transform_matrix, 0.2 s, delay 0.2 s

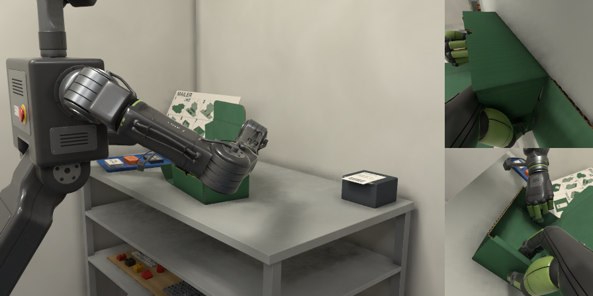R 461 -92 43, 2 13 -99, 6 99 13, 4, tips 15 35 125, 22 54 124, 6 54 123, -10 44 57, -22 42 51. L 515 122 25, 81 2 -59, 4 100 8, 0, tips 12 -39 123, 20 -51 124, 5 -50 124, -10 -42 56, -22 -42 51. Base. Camera -295 -1203 442, 55 81 -20, 83 -56 0
right matrix: -0.998 0.057 0.020 0.461 0.060 0.990 0.127 -0.092 -0.012 0.128 -0.992 0.043; gripper: 0.004; thumb: 0.015 0.035 0.125; index: 0.022 0.054 0.124; middle: 0.006 0.054 0.123; ring: -0.010 0.044 0.057; little: -0.022 0.042 0.051
left matrix: -0.585 0.041 0.810 0.515 0.093 0.996 0.016 0.122 -0.805 0.085 -0.587 0.025; gripper: 0.000; thumb: 0.012 -0.039 0.123; index: 0.020 -0.051 0.124; middle: 0.005 -0.050 0.124; ring: -0.010 -0.042 0.056; little: -0.022 -0.042 0.051
base: 0.000 0.000 0.000

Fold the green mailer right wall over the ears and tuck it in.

right matrix: -0.998 0.070 -0.002 0.461 0.069 0.989 0.131 -0.094 0.011 0.131 -0.991 0.045; gripper: 0.000; thumb: 0.019 0.069 0.108; index: 0.020 0.042 0.118; middle: 0.005 0.043 0.117; ring: -0.010 0.043 0.056; little: -0.021 0.042 0.052
left matrix: -0.586 0.039 0.810 0.514 0.097 0.995 0.023 0.124 -0.805 0.092 -0.587 0.010; thumb: 0.019 -0.069 0.109; index: 0.020 -0.039 0.118; middle: 0.005 -0.037 0.116; ring: -0.011 -0.042 0.056; little: -0.021 -0.042 0.051
